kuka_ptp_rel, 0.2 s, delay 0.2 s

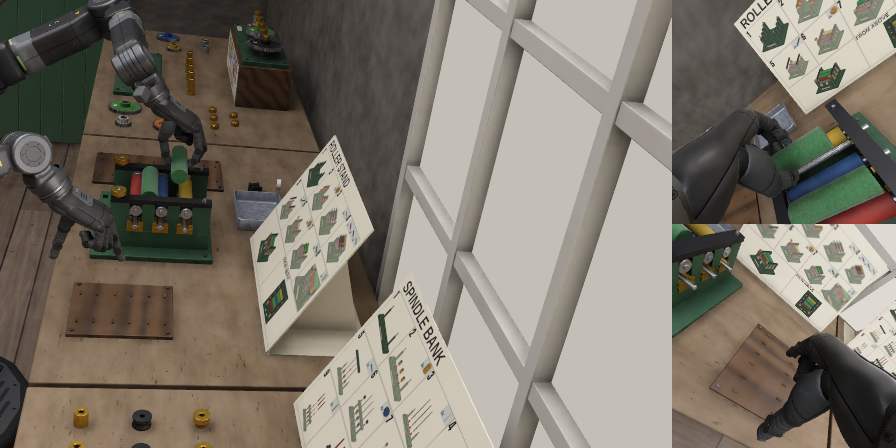R joints 128 72 -101 120 83 -66 34, 496 -280 112, 0 0 -100, 96 29 0, 70, tips 15 -12 123, 15 102 125, 6 44 74, -10 40 66, -21 39 59. L joints 136 22 -106 96 83 -82 87, 569 66 166, 0 0 -100, -97 -25 0, 28, tips 15 -25 125, 23 -68 126, 6 -69 125, -10 -43 56, -22 -42 51. Torso joints 148. Base. Camera 930 -1608 918, -1 90 -45, 98 9 15

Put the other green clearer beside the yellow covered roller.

R: PTP_REL {A1 0.00, A2 0.07, A3 0.00, A4 0.02, A5 0.02, A6 0.02, A7 -0.05}
L: PTP_REL {A1 -0.15, A2 -0.31, A3 0.00, A4 -0.04, A5 -0.11, A6 -0.01, A7 0.29}
L: GRIP(13.3)
L: SET_thumb({thumb_x 0.4, thumb_y 1.1, thumb_z 0.2})
L: SET_index({index_x 0.2, index_y -1.2, index_z -0.2})
L: SET_middle({middle_x -0.2, middle_y -1.3, middle_z 1.1})
